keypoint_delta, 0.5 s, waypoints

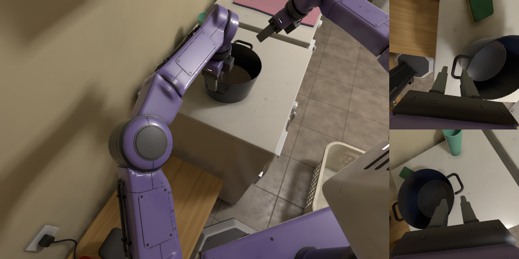R 247 483 675, -39 87 31, 69 5 73, 32. L 70 524 490, 4 100 8, 46 -10 88, 32. Camera 1529, 1 86 51, 100 -1 0

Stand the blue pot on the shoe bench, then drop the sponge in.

R500500500 L504556505500501498500500498
